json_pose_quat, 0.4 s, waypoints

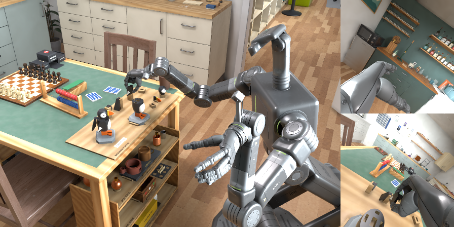R 635 -439 461, 31 -14 -94, 78 -52 34, 16, tips 15 25 124, 15 67 125, 7 45 63, -10 41 57, -22 41 52. L 482 455 728, 97 11 -22, 8 -99 -13, 96, tips 15 12 123, 21 -106 124, 4 -106 125, -13 -107 122, -28 -104 102. Base. Camera 627 1133 1295, -11 -84 -53, -99 12 1
{"right": {"position": [0.635, -0.439, 0.461], "rotation": [0.138, 0.866, 0.469, 0.104], "gripper": 0.016, "thumb": [0.015, 0.025, 0.124], "index": [0.015, 0.067, 0.125], "middle": [0.007, 0.045, 0.063], "ring": [-0.010, 0.041, 0.057], "little": [-0.022, 0.041, 0.052]}, "left": {"position": [0.482, 0.455, 0.728], "rotation": [0.076, -0.782, 0.011, -0.619], "gripper": 0.096, "thumb": [0.015, 0.012, 0.123], "index": [0.021, -0.106, 0.124], "middle": [0.004, -0.106, 0.125], "ring": [-0.013, -0.107, 0.122], "little": [-0.028, -0.104, 0.102]}, "base": [0.000, 0.000, 0.000]}

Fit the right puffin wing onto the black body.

{"right": {"position": [0.627, -0.358, 0.459], "rotation": [0.136, 0.866, 0.470, 0.102], "gripper": 0.001, "thumb": [0.016, 0.041, 0.120], "index": [0.017, 0.050, 0.120], "ring": [-0.011, 0.042, 0.056], "little": [-0.022, 0.042, 0.051]}, "left": {"position": [0.482, 0.456, 0.728], "rotation": [0.076, -0.781, 0.011, -0.619]}}
